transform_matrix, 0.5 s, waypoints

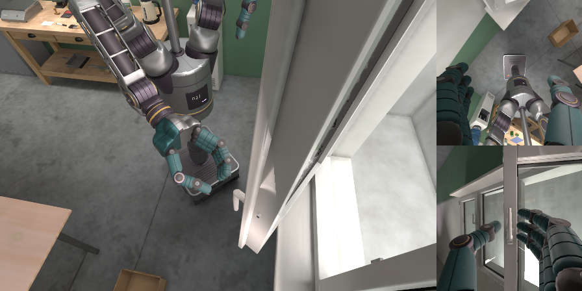R 841 -312 1560, 91 15 -39, -16 99 0, 40, tips 0 -36 232, 37 33 234, 0 33 234, -37 33 234. L 536 134 1771, 0 0 -100, 0 -100 0, 202, tips 0 120 232, 37 -117 234, 0 -117 234, -37 -117 234. Camera 1134 -461 2211, -49 29 -82, 56 83 -4
right matrix: -0.383 -0.159 0.910 0.841 -0.060 0.987 0.147 -0.312 -0.922 0.002 -0.387 1.560; gripper: 0.040; thumb: 0.000 -0.036 0.232; index: 0.037 0.033 0.234; middle: 0.000 0.033 0.234; ring: -0.037 0.033 0.234
left matrix: 1.000 0.000 0.000 0.536 0.000 -1.000 0.000 0.134 0.000 0.000 -1.000 1.771; gripper: 0.202; thumb: 0.000 0.120 0.232; index: 0.037 -0.117 0.234; middle: 0.000 -0.117 0.234; ring: -0.037 -0.117 0.234

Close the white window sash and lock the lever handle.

right matrix: -0.085 -0.287 0.954 0.903 -0.021 0.958 0.286 -0.304 -0.996 0.004 -0.087 1.546; gripper: 0.021; thumb: 0.000 -0.026 0.229; index: 0.037 0.027 0.234; middle: 0.000 0.027 0.234; ring: -0.037 0.027 0.234
left matrix: 1.000 0.000 -0.001 0.537 0.000 -1.000 0.000 0.133 -0.001 0.000 -1.000 1.770
